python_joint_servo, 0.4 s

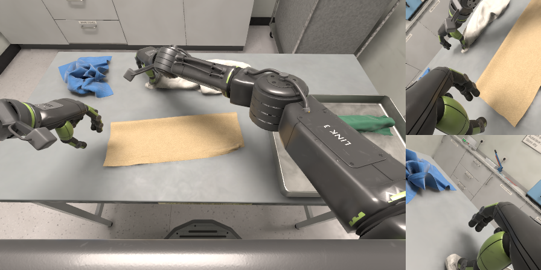R joints 75 -11 -91 42 42 -28 48, 645 201 850, 27 25 -93, 80 49 36, 55, tips 15 12 124, 24 82 126, 7 82 126, -10 40 66, -22 39 59. L joints 95 93 -100 141 66 -55 34, 346 283 915, 0 0 -100, -93 35 0, 35, tips 15 -22 124, 24 -72 126, 7 -72 125, -10 -40 66, -21 -39 60. Torso joints 374. Base. Head 0 58. Camera 91 3 1328, 53 0 -85, 0 -100 0
right.servo_j([1.303, -0.197, -1.595, 0.740, 0.734, -0.495, 0.838])
right.gripper.move(0.055)
right.move_thumb(0.015, 0.012, 0.124)
right.move_index(0.024, 0.082, 0.126)
right.move_middle(0.007, 0.082, 0.126)
right.move_ring(-0.010, 0.040, 0.066)
right.move_little(-0.022, 0.039, 0.059)
left.servo_j([1.652, 1.627, -1.743, 2.463, 1.153, -0.954, 0.596])
left.gripper.move(0.035)
left.move_thumb(0.015, -0.022, 0.124)
left.move_index(0.024, -0.072, 0.126)
left.move_middle(0.007, -0.072, 0.125)
left.move_ring(-0.010, -0.040, 0.066)
left.move_little(-0.021, -0.039, 0.060)
torso.move(0.374)
base.move(0.000, 0.000, 0.000)
head.move(0.000, 1.013)

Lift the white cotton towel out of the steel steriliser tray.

right.servo_j([1.319, -0.175, -1.584, 0.791, 0.725, -0.528, 0.853])
right.gripper.move(0.056)
right.move_thumb(0.014, 0.011, 0.124)
right.move_index(0.024, 0.082, 0.125)
right.move_little(-0.022, 0.039, 0.060)
left.move_thumb(0.015, -0.021, 0.124)
left.move_middle(0.007, -0.073, 0.125)
left.move_little(-0.021, -0.039, 0.059)
